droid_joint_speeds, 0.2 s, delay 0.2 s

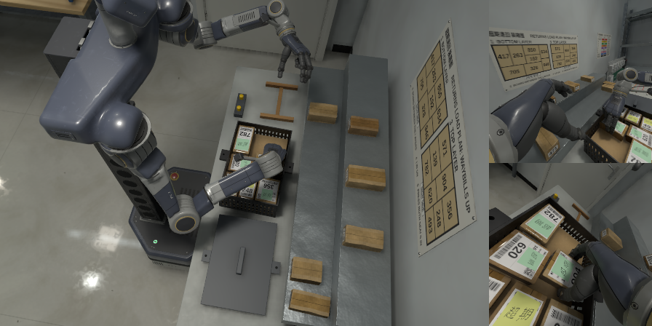R joints 23 28 -56 86 52 -78 -54, 423 10 93, 2 0 -100, 3 100 0, 70, tips 16 5 124, 24 90 125, 7 90 125, -10 43 56, -22 42 51. L joints 79 45 -60 92 106 -78 -25, 456 242 310, 0 -71 -70, -80 42 -42, 85, tips 14 3 125, 24 -97 126, 6 -97 126, -10 -40 66, -22 -39 59. Torso joints 654. Base. Camera 448 -649 1312, -8 47 -88, 98 18 0

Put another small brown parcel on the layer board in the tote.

[0.00, 0.00, 0.00, 0.00, 0.00, 0.00, 0.00, 0.21, 0.000, 0.000, 0.000, 0.000, 0.000, 0.000, 0.000, -0.005, 0.000, 0.002, -0.002, 0.016, -0.003, -0.003, 0.013, 0.00, 0.00, 0.00, 0.00, 0.00, 0.00, 0.00, 0.12, 0.000, 0.000, 0.000, 0.000, 0.000, 0.000, 0.000, 0.000, 0.000, 0.000, 0.000, 0.000, 0.000, 0.000, 0.000, 0.000, 0.000, 0.000, 0.00]
